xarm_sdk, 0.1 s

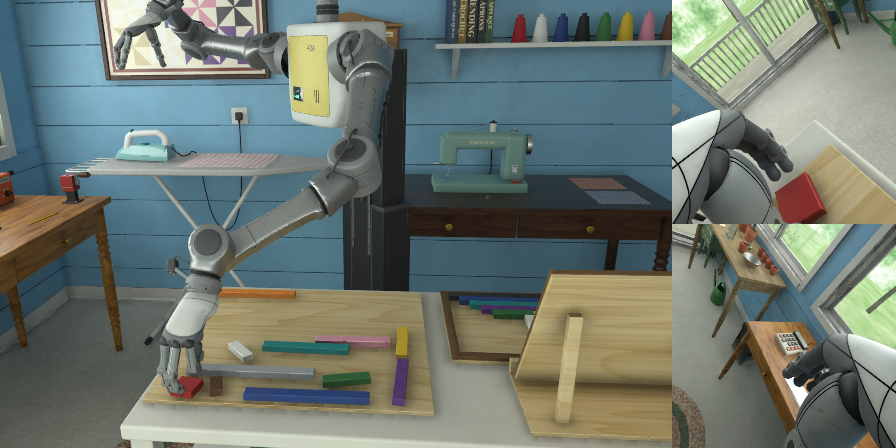R 496 -330 548, 0 0 -100, 100 0 0, 104, tips 9 -10 133, 25 112 135, 7 113 135, -11 113 131. L 712 544 41, 0 0 -100, -75 -67 0, 51, tips 13 -17 134, 25 -84 136, 7 -84 136, -11 -44 72. Base. Camera 948 1423 604, -51 -80 -31, -84 54 -2
right.set_servo_cartesian([495.7, -329.8, 547.6, 180.0, 0.2, 89.9])
right.set_gripper_position(850)
right.move_thumb(8.8, -10.0, 133.1)
right.move_index(24.9, 112.2, 134.9)
right.move_middle(6.5, 112.7, 135.3)
right.move_ring(-11.4, 113.1, 131.3)
left.set_servo_cartesian([711.6, 544.4, 40.9, -180.0, 0.0, -48.2])
left.set_gripper_position(416)
left.move_thumb(13.2, -17.4, 133.8)
left.move_index(25.2, -84.4, 135.7)
left.move_middle(7.1, -84.4, 135.6)
left.move_ring(-10.8, -43.7, 71.5)
base.move(0.0, 0.0, 0.0)

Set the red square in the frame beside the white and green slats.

left.set_servo_cartesian([710.5, 544.3, 34.2, -180.0, 0.0, -48.2])
left.set_gripper_position(421)
left.move_thumb(13.5, -16.9, 133.8)
left.move_index(25.1, -84.6, 135.7)
left.move_middle(7.1, -84.6, 135.5)
left.move_ring(-10.8, -43.7, 71.6)
base.move(-0.1, 0.2, 0.0)
